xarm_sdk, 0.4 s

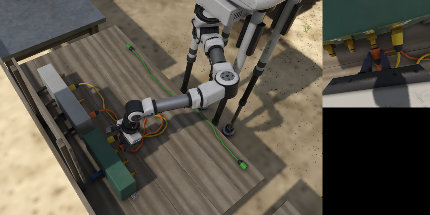R 821 186 70, 25 -1 -97, 0 -100 1, 22. Base. Camera 1081 673 1133, -39 -43 -82, -79 60 6
arm.set_servo_cartesian([820.5, 185.9, 69.7, 179.4, -14.3, 0.3])
arm.set_gripper_position(170)
base.move(0.0, 0.0, 0.0)

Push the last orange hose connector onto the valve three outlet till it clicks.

arm.set_servo_cartesian([839.4, 185.8, 70.2, 179.4, -14.3, 0.3])
arm.set_gripper_position(0)
base.move(0.2, 0.0, 0.0)
